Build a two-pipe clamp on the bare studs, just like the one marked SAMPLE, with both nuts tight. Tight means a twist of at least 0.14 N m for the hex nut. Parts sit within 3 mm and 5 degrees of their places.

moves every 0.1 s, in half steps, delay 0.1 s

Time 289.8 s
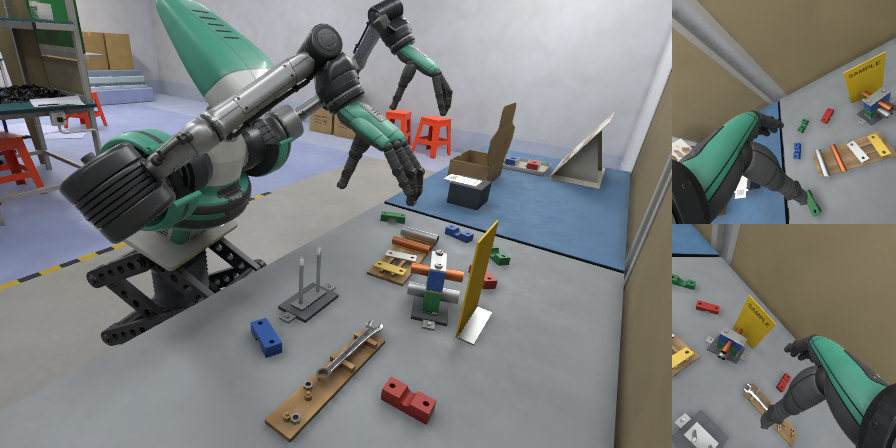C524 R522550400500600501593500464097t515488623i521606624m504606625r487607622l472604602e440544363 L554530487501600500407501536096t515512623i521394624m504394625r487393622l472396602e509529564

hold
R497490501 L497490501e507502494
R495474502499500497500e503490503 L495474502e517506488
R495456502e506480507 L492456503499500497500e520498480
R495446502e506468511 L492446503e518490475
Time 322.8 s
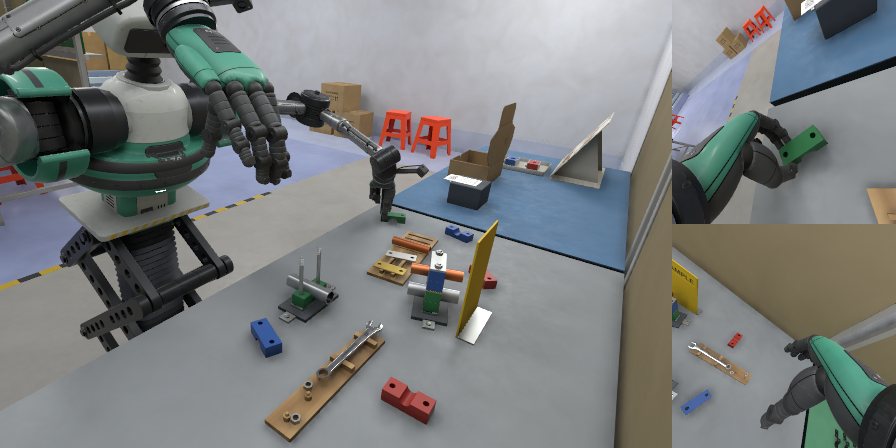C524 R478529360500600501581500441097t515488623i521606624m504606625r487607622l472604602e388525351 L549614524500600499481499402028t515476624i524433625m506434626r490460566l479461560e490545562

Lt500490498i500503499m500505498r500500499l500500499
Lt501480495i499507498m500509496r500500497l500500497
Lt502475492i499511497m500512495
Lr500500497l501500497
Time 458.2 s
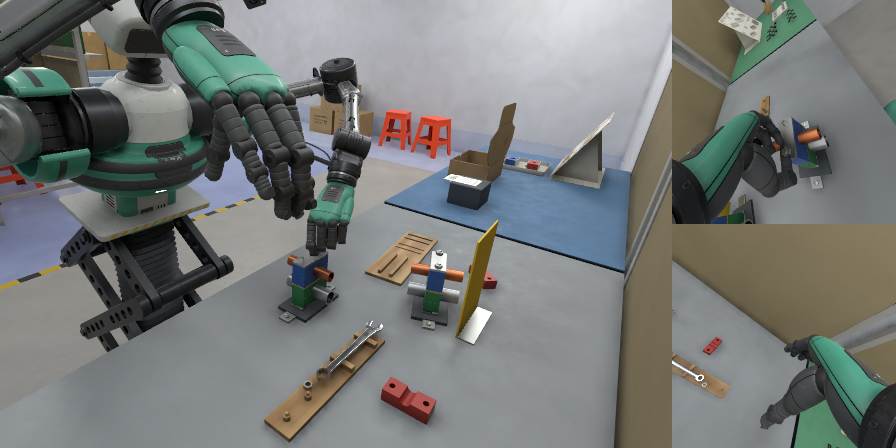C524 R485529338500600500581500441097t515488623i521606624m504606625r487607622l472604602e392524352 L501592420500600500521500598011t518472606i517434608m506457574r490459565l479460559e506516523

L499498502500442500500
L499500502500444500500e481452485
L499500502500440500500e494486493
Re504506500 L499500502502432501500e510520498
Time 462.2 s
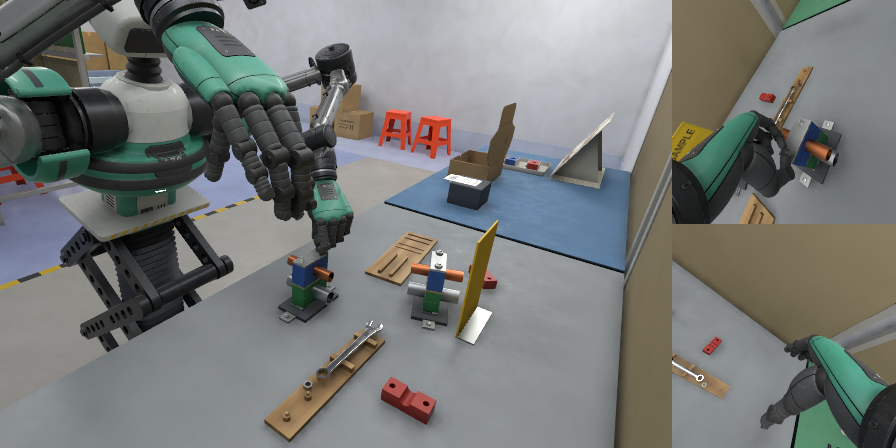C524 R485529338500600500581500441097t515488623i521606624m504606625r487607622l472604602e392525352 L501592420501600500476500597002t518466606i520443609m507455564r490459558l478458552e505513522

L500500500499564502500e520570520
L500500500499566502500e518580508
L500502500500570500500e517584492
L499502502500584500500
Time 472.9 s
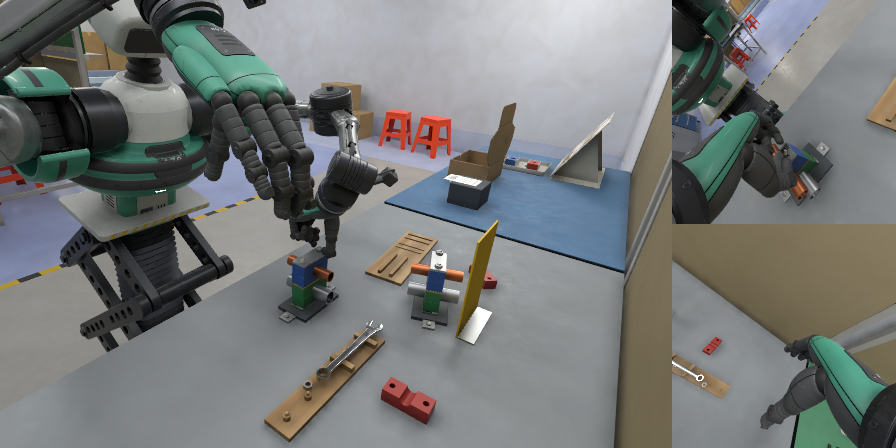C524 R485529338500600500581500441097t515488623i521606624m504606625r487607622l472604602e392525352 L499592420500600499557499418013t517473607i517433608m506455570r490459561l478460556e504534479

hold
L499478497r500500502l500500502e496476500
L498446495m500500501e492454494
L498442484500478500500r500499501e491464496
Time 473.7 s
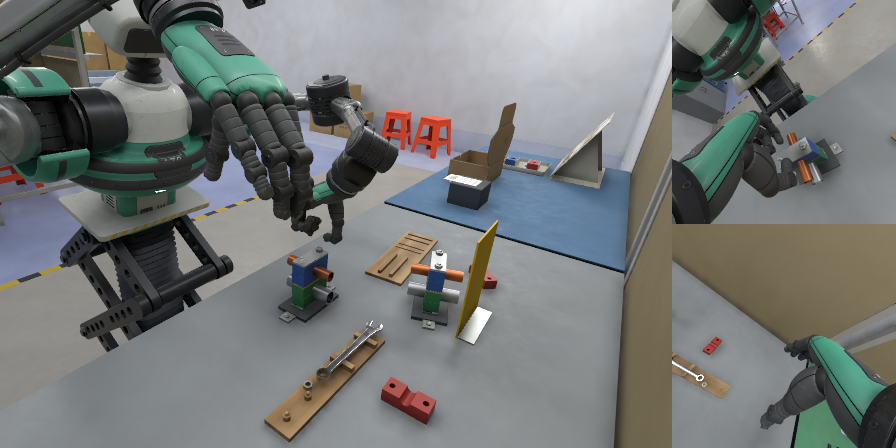C524 R485529338500600500581500441097t515488623i521606624m504606625r487607622l472604602e392525352 L499584412500600499591499458013t517473607i517433608m506456574r490460566l479461560e503529478

L498522451500406500500
L498522451498406499500e517510534
L497524453498408499500e517502541
L497524453497408501500e516498542
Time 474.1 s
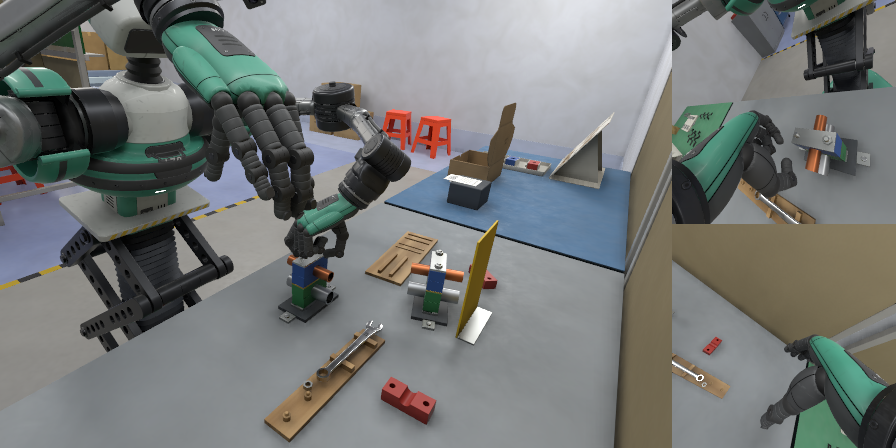C524 R485529338500600500581500441097t515488623i521606624m504606625r487607622l472604602e392525352 L499588401501600500597499526013t517473607i517433608m506456574r490460566l479461560e506532484

L498524451497406501500e512490541
L498524451498406499500e508480532
L498524451498406499500e500464515
L495524452498408499500e489448495
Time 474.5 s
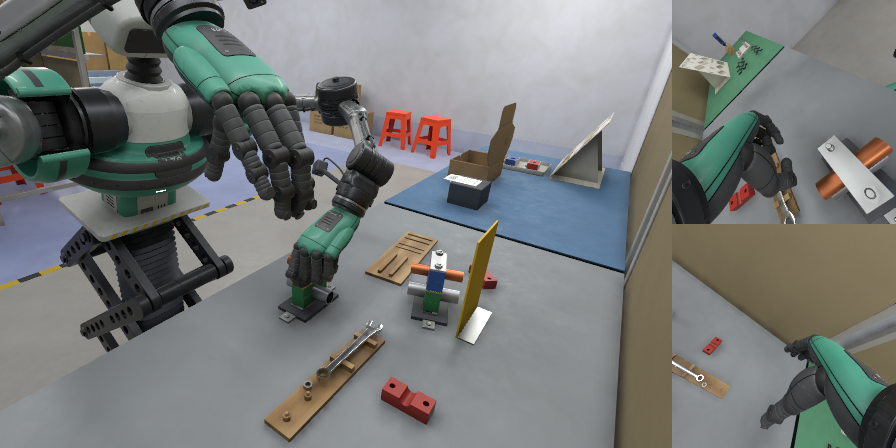C524 R485529338500600500581500441097t515488623i521606624m504606625r487607622l472604602e392525352 L499594390500600500557500582013t517473607i517433608m506456574r490460566l479461560e507527490

L495524452498410499500e471426467
Re500502500 L495522454498416499500e444404440
L495520458499422497500
L497518463499428497500
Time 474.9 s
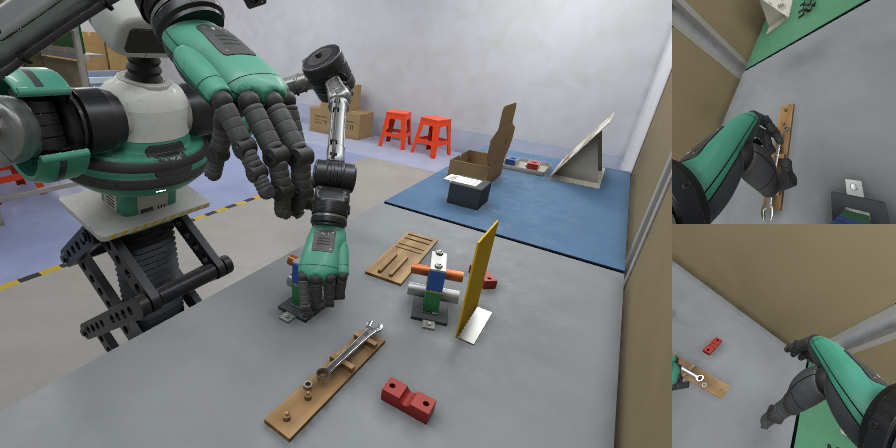C524 R485529338500600500581500441097t515488623i521606624m504606625r487607622l472604602e392525352 L498599380499600500497500600013t517473607i517433608m506456574r490460566l479461560e496509477

L501514470499438497500e405446420
L503512475499446497500e440486444
L502512477499450497500e458502457
L499514473501448498500e464512459
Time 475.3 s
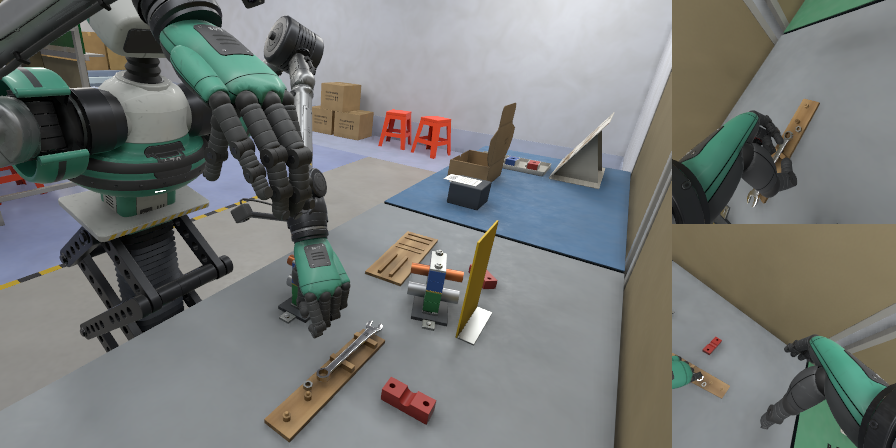C524 R485529338500600500581500441097t515488623i521606624m504606625r487607622l472604602e392525352 L498602374500600500456500590013t517473607i517433608m506456574r490460566l479461560e481503464

L497516463500434500500e469534451
L496522454500418500500e479566444
Re500504500 L496524450501410498500e484596442
L496526454501414498500e477616444
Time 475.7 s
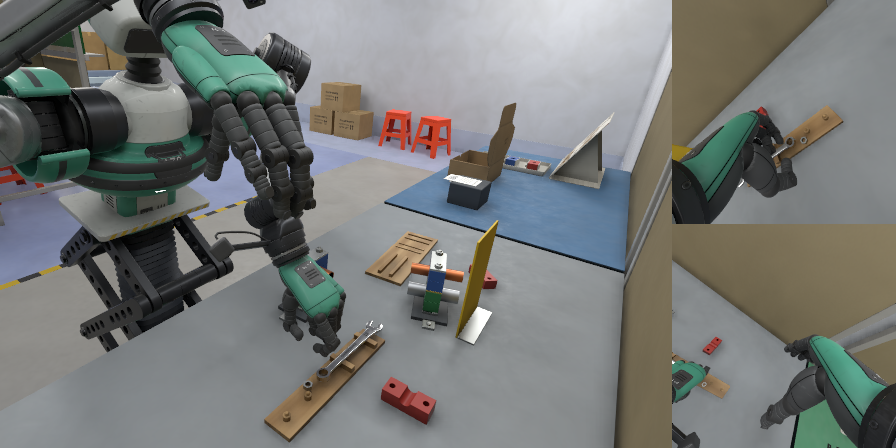C524 R485529338500600500581500441097t515488623i521606624m504606625r487607622l472604602e392525352 L498606366500600500419499559013t517473607i517433608m506456574r490460566l479461560e477510456

L495532472500438500500e477602459
L497536488500466500500e480574476
L498524495500486500500e488542488
hold
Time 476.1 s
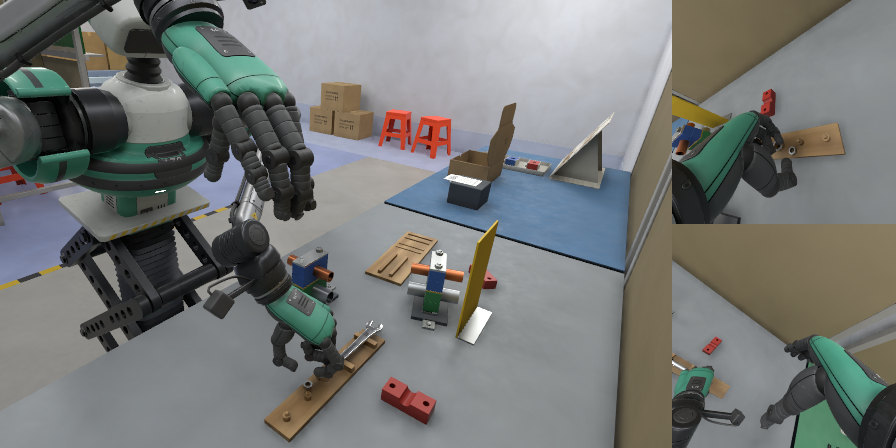C524 R485529338500600500581500441097t515488623i521606624m504606625r487607622l472604602e392525352 L497612361499600501403499523013t517473607i517433608m506456574r490460566l479461560e473531447

hold
L499500502
hold
L502502501
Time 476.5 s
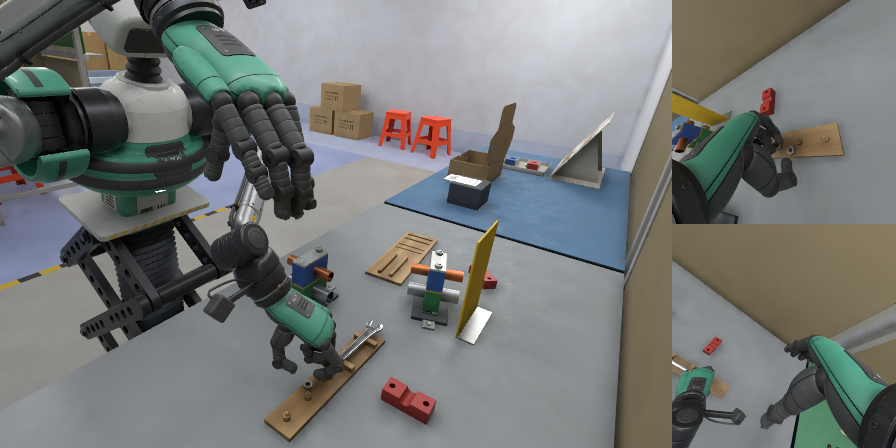C524 R485529338500600500581500441097t515488623i521606624m504606625r487607622l472604602e392525352 L497612360499600500403499522013t517473607i517433608m506456574r490460566l479461560e472533446

L505512498498504499500
L508522497498508499500e513522506
L507524499e511526505
L504522500e504524502
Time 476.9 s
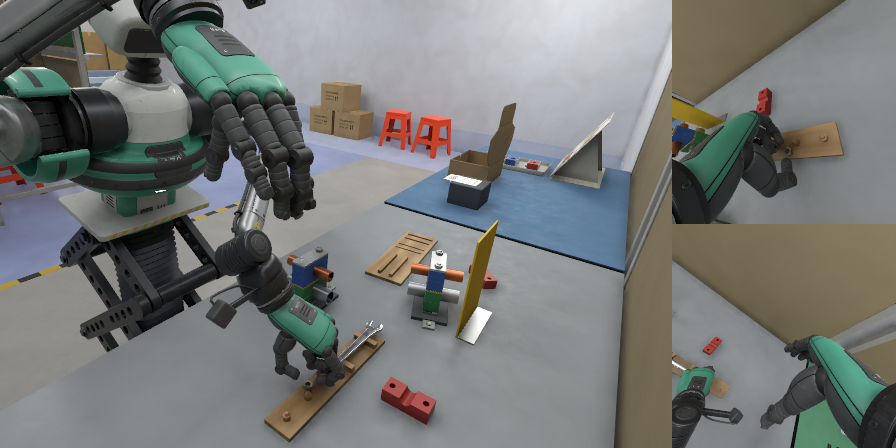C524 R485529338500600500581500441097t515488623i521606624m504606625r487607622l472604602e392525352 L498616360499600500403500526013t517473607i517433608m506456574r490460566l479461560e474535447

L502512501e502512501
Le502504501
Li500501500
hold
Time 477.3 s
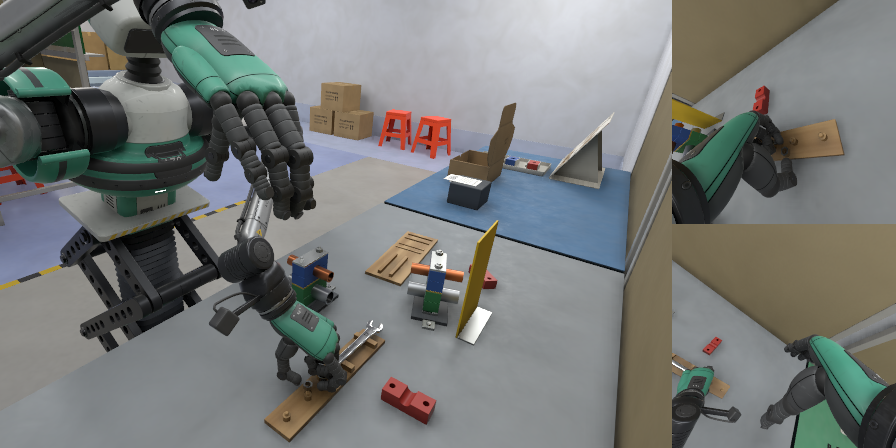C524 R485529338500600500581500441097t515488623i521606624m504606625r487607622l472604602e392525352 L499618360500600499403500526013t517473607i517433608m506456574r490460566l479461560e474538447

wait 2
Lt500495500i500505500
hold
Li500505500
Li500505500
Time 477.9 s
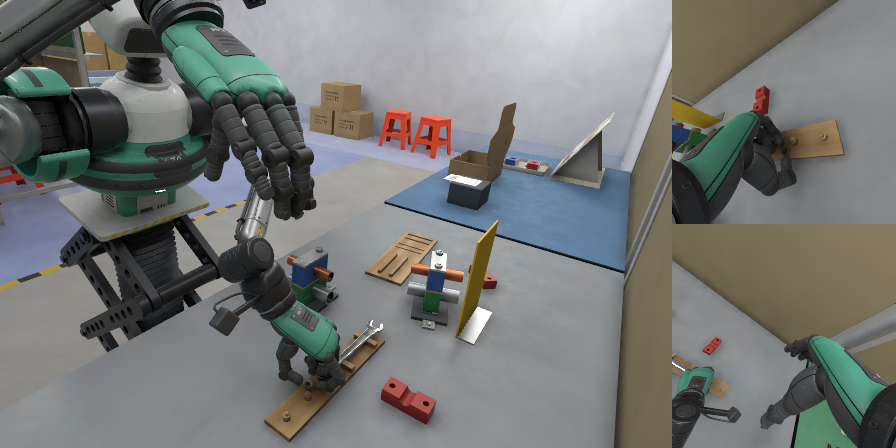C524 R485529338500600500581500441097t515488623i521606624m504606625r487607622l472604602e392525352 L499618360500600499403500526007t517468607i518438608m506456574r490460566l479461560e474538447

Lt500499500i500505500
Lt500498500i500505500
Lt500497500i500503500
Lt500499499i500502499l500500499
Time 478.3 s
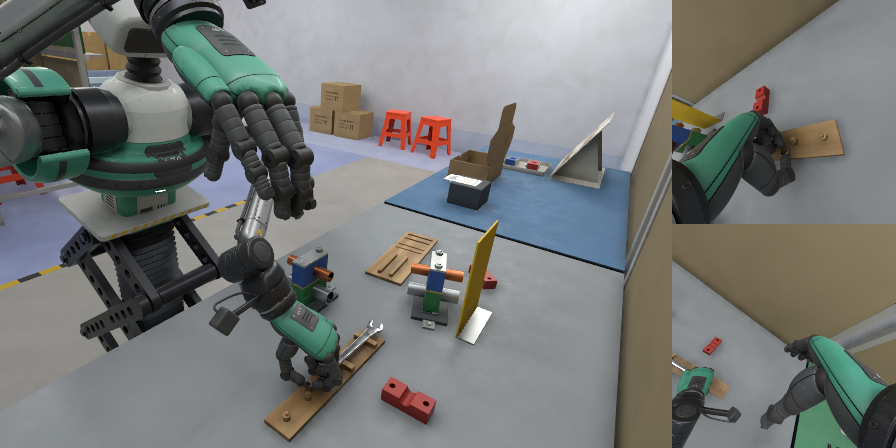C524 R485529338500600500581500441097t515488623i521606624m504606625r487607622l472604602e392525352 L499618360500600499403500526003t517467607i518442608m506456574r490460566l479461560e474538447

Lt501497497i501504497m500500497r500500497l500500497
Ll501500497
L500494500t501495498i501505498m500500497r500500497
L500482500t500496499m500500497r500500497l501499498
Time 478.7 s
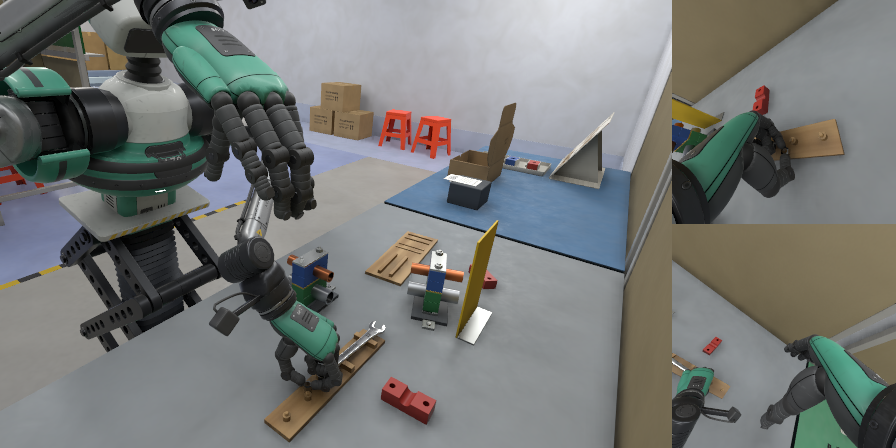C524 R485529338500600500581500441097t515488623i521606624m504606625r487607622l472604602e392525352 L499618360500600500403500526002t518466606i519442608m506456571r491460563l479461557e474538447

L500474504498498499500m500500497l501500498e515490507
L500470511498494499500t500495498i501505498m500500497r499500497l500500498e520490509
L497466531500480500500m500500497r499500497l500500498e529486519
L492458562502462501500e541482530
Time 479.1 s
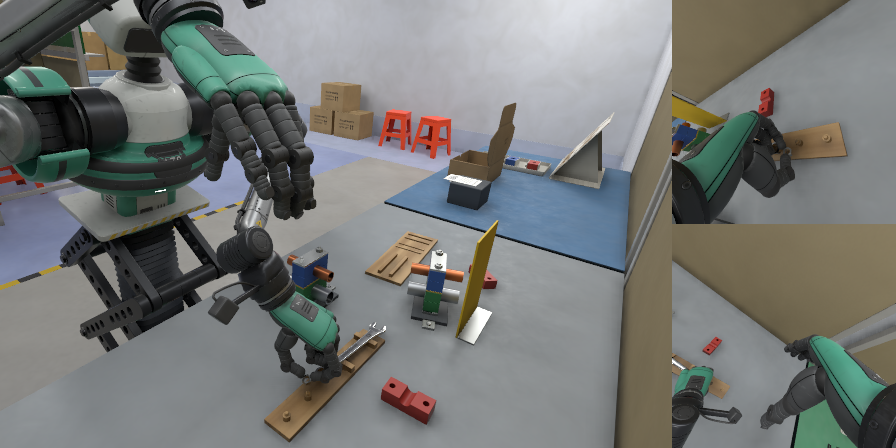C524 R485529338500600500581500441097t515488623i521606624m504606625r487607622l472604602e392525352 L498612362500600499402500522002t518466607i519443608m506456567r490460560l479460555e479535450

L490450585500446500500m500500497r500499497l500499498e553492539
L488442600501436498500e555508544
L487440606502432501500
L486440608502432501500m500499498r500499499l500499499
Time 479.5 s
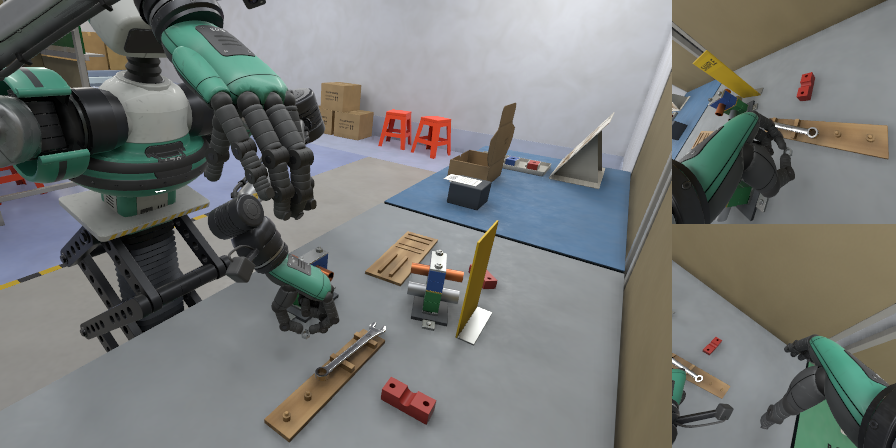C524 R485529338500600500581500441097t515488623i521606624m504606625r487607622l472604602e392525352 L496601381501600498402500481002t518466607i519443608m506456564r490459557l478459552e490534459

L486438608502432501500e527452537
L484438607504434502500e516420538
L487454591504442502500r500498499e509426535
L492486567504458502500e503452523
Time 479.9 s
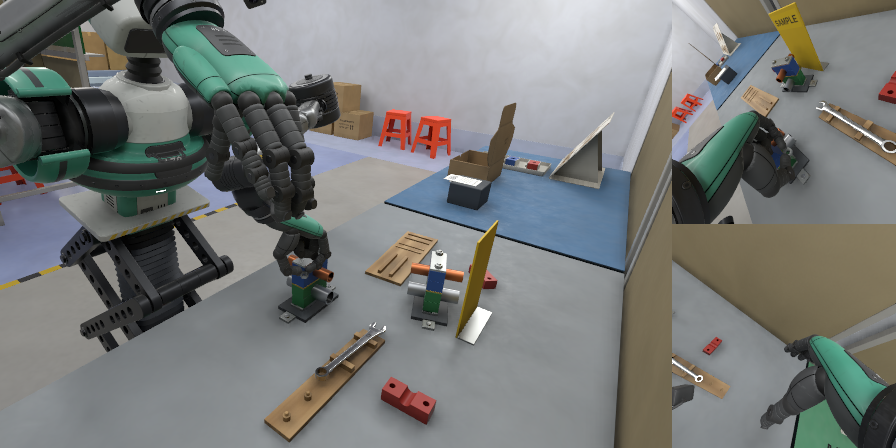C524 R485529338500600500581500441097t515488623i521606624m504606625r487607622l472604602e392525352 L493588403501600498422499437002t518466607i519443608m506455562r490458556l478458551e495521468

L496504538504474502500e501476513
L498504514e499494502
Le497498497
hold
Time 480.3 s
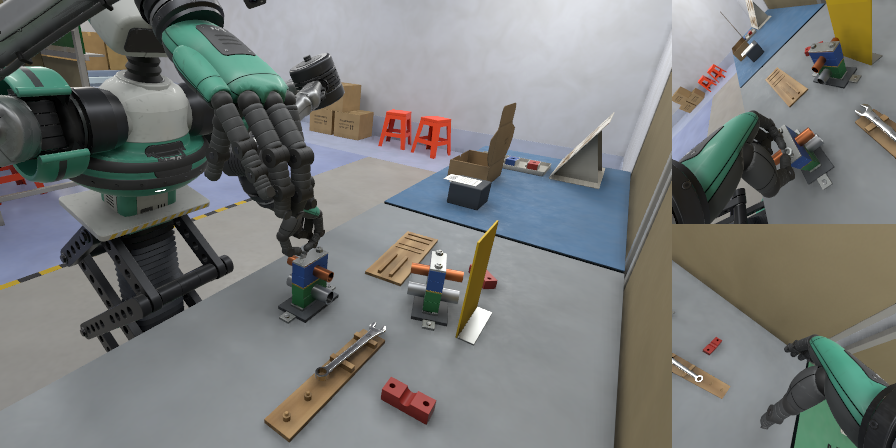C524 R485529338500600500581500441097t515488623i521606624m504606625r487607622l472604602e392525352 L492588410501600499433500425002t518466607i519443608m506455562r490457556l478458551e495518470

hold
L503498503500518500500
L506498507500540500500
L508498510500558500500
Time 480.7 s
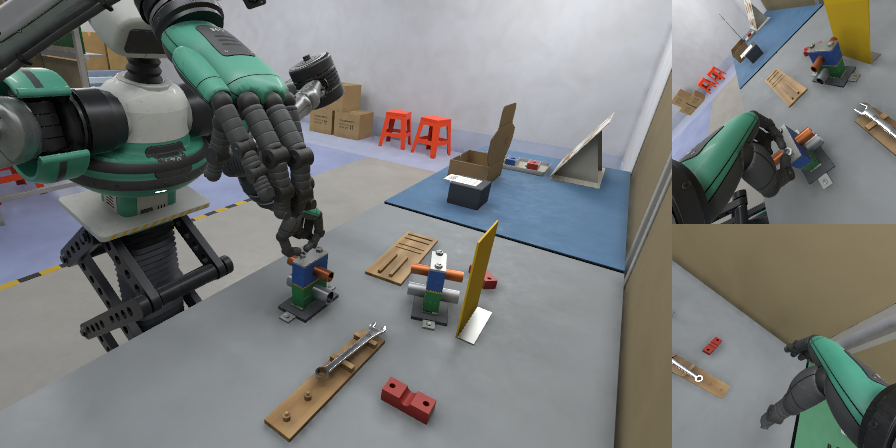C524 R485529338500600500581500441097t515488623i521606624m504606625r487607622l472604602e392525352 L492588411500600500427500432002t518466607i519443608m506455562r490457556l478458551e496516472

L508498510500570500500
L508496510500576500500e522476558
L508496510500576500500e523478565
L510496511500576500500e523486570
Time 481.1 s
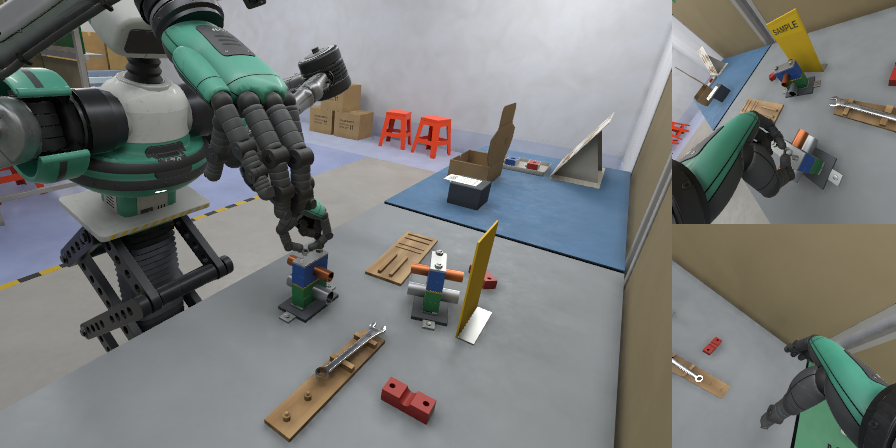C524 R485529338500600500581500441097t515488623i521606624m504606625r487607622l472604602e392525352 L494588413500600500402500479002t518466607i519443608m506455562r490457556l478458551e501512484

L510496511500576500500e522486578
L508500510500576500500e522496582
L509498509497572501500e518506581
L507500508499558502500e514506570
